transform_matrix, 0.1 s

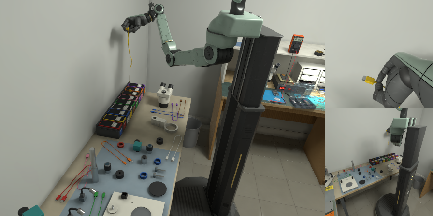R 536 -442 1346, 36 74 -56, 90 -45 -1, 0, tips 22 46 129, 25 63 131, 8 53 80, -13 50 72. Base. Camera 472 1134 1745, -10 -85 -52, -99 8 6
matrix: 0.257 0.895 0.364 0.536 0.499 -0.445 0.743 -0.442 0.827 -0.010 -0.562 1.346; gripper: 0.000; thumb: 0.022 0.046 0.129; index: 0.025 0.063 0.131; middle: 0.008 0.053 0.080; ring: -0.013 0.050 0.072
base: 0.000 0.000 0.000

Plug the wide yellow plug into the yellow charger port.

matrix: 0.312 0.875 0.370 0.534 0.561 -0.484 0.671 -0.498 0.766 -0.002 -0.642 1.346; thumb: 0.023 0.050 0.127; index: 0.026 0.059 0.129; middle: 0.008 0.053 0.081
